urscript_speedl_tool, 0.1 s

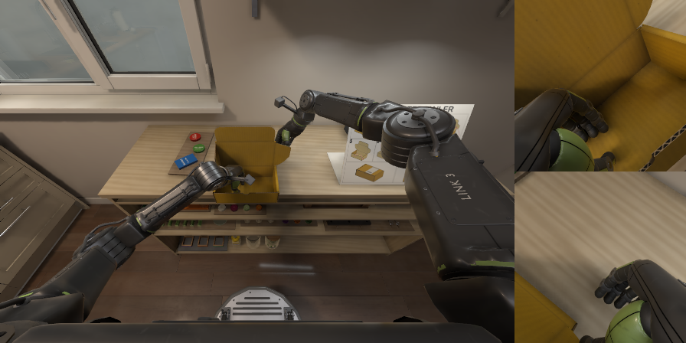R 87 462 501, -24 81 -53, -24 47 85, 49, tips 15 15 125, 21 79 125, 4 79 125, -13 80 122, -27 82 109. L -69 540 395, 11 99 1, -19 3 -98, 25, tips 15 -29 123, 21 -68 125, 4 -70 124, -12 -70 121, -27 -73 109. Base. Head 0 49. Camera 1407, 0 75 66, 100 0 0

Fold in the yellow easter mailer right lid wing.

speedl(in_tool([0.019, -0.073, 0.050, 0.22, 0.24, -0.09]), a=5) # right
rq_move(122) # right
set_thumb([0.000, 0.000, 0.000]) # right
set_index([0.000, 0.000, 0.000]) # right
set_middle([0.000, 0.000, 0.000]) # right
set_ring([0.000, 0.000, 0.000]) # right
set_little([0.000, 0.000, 0.000]) # right
speedl(in_tool([0.006, 0.001, -0.001, 0.00, 0.00, 0.00]), a=5) # left
rq_move(185) # left
set_thumb([0.000, 0.000, 0.000]) # left
set_index([0.000, 0.000, 0.000]) # left
set_middle([0.000, 0.000, 0.000]) # left
set_ring([0.000, 0.000, 0.000]) # left
set_little([0.000, 0.000, 0.000]) # left
set_base([0.000, 0.000, 0.00])
set_head([0.00, 0.00])
